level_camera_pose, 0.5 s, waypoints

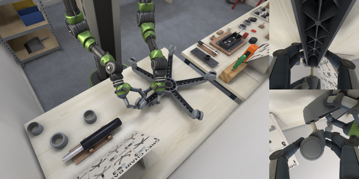R 63 721 407, 82 39 -41, 53 -26 81, 43, tips 0 -30 145, 12 30 147, -12 30 147. L 115 795 452, -45 79 -42, 69 0 -73, 29, tips 0 23 145, 12 -23 146, -12 -23 146. Base. Camera 855, 4 83 56, 100 -4 0
R516680352582539459553474581043t500500500i500500500m500500500 L529699363455579458569500427029t500500500i500500500m500500500 B500500500

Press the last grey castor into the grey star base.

R516688352582539459553474581029t500521494i500479494m500479494 L529699363455579458569500427015t500477491i500518494m500518493
